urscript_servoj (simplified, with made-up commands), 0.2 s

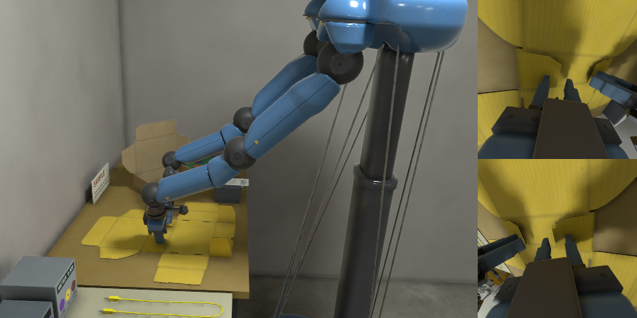R joints -5 35 29 27 -65 -8, 585 -80 28, 0 42 -91, 1 -91 -42, 31. L joints -10 36 29 28 -63 -2, 580 34 30, 0 -42 -91, 1 -91 42, 32. Torso joints 789. Base. Camera 264 1313 798, 4 -94 -34, -100 -6 4
right: servoj([-0.0825, 0.6146, 0.5127, 0.4754, -1.1360, -0.1312])
right: rq_move(171)
left: servoj([-0.1716, 0.6198, 0.5078, 0.4863, -1.1044, -0.0386])
left: rq_move(169)
set_torso([0.789])
set_base([0.000, 0.000, 0.0000])

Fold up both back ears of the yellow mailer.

right: servoj([-0.0811, 0.7006, 0.3017, 0.5128, -1.0289, -0.2026])
right: rq_move(168)
left: servoj([-0.1711, 0.7096, 0.3117, 0.5118, -1.0139, -0.0937])
left: rq_move(167)
set_torso([0.788])
set_base([0.000, 0.000, -0.0005])
